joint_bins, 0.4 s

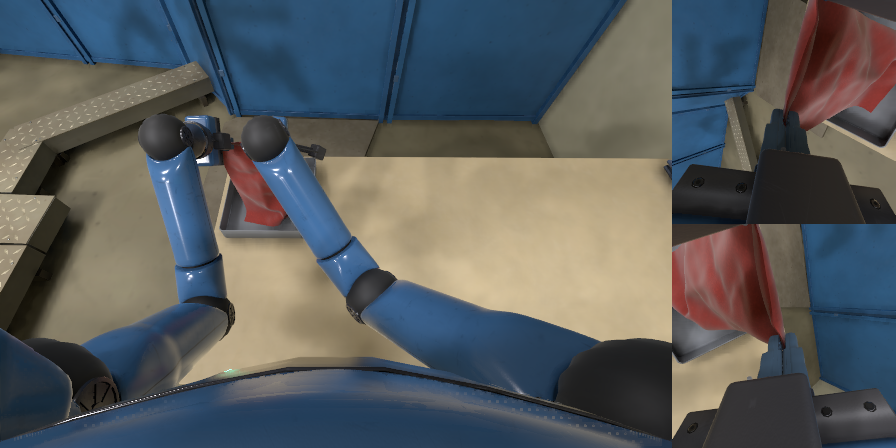R joints -41 33 94 -23 -90 -57, 613 129 1101, 68 7 -73, 74 -4 68, 5. L joints 9 19 120 11 -97 -94, 614 255 1101, 67 -9 -73, -74 -2 -67, 5. Torso joints 719. Base. Head 0 60. Camera 97 1 1628, 50 0 -87, 0 -100 0

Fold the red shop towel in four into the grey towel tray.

138 138 92 138 145 130 16 125 138 93 125 143 127 14 128 128 128 128 128 128
